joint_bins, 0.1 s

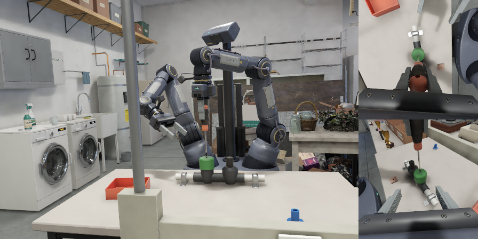R joints -6 -11 -27 123 40 62 73, 353 -195 188, 37 76 -53, 90 -44 0, 77. L joints -50 38 -7 58 -10 97 119, 423 -73 266, 0 0 -100, -97 25 -1, 32. Torso joints 413. Base. Camera 1521 81 373, -97 -22 -10, -22 97 -5

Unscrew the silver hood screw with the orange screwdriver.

128 128 128 128 128 128 128 178 128 128 128 128 128 128 128 55 128 128 128 128
